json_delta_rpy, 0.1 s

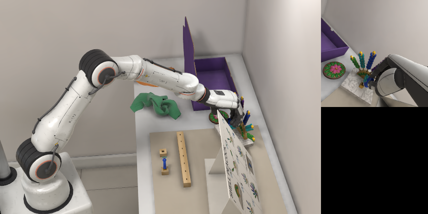R 835 65 121, 19 -12 -97, 97 -13 21, 4, tips 29 57 175, 31 88 181, 6 77 178, -18 78 173, -39 85 155. Base. Camera -25 -1166 1440, 32 70 -64, 90 -44 -3

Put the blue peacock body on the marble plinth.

{"arm": {"position": {"x": -0.6, "y": 0.0, "z": -0.5}, "grip": 0.00}}
